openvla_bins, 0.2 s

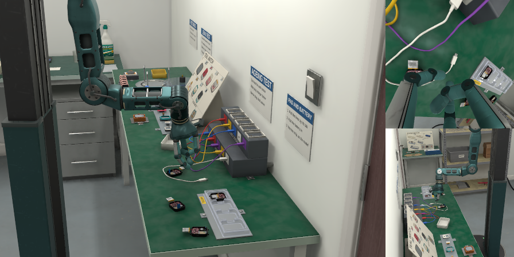R -3 119 1720, 25 96 13, 22 8 -97, 22, tips 0 -19 147, -18 -11 98, -16 9 153. Base. Camera 775, 1 -94 -35

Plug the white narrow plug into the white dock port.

128 130 128 128 113 122 38 128 128 128 128 128 128 128 128 128 128 128 128
